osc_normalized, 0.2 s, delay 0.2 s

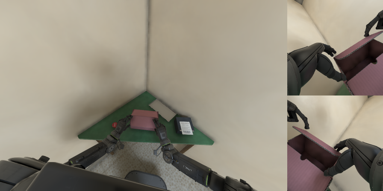R 449 -7 128, 77 44 -46, 41 20 89, 72, tips 13 -3 104, 20 82 106, 6 81 105, -8 34 55, -18 33 50. L 440 173 137, 82 -37 -44, -41 15 -90, 71, tips 13 3 104, 20 -81 105, 5 -80 106, -8 -34 55, -18 -33 50. Base. Camera 131 15 770, 67 13 -73, 19 -98 0

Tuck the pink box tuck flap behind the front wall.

[-0.019, 0.087, 0.000, -0.025, 0.039, -0.087, -0.76, 0.000, 0.000, 0.000, 0.000, 0.000, 0.000, 0.000, 0.000, 0.000, 0.000, 0.000, 0.000, 0.000, 0.000, 0.000, 0.071, 0.007, 0.073, 0.139, 0.127, -0.097, -0.78, 0.000, 0.000, 0.000, 0.000, 0.000, 0.000, 0.000, 0.000, 0.000, 0.000, 0.000, 0.000, 0.000, 0.000, 0.000, 0.000, 0.000, 0.000]
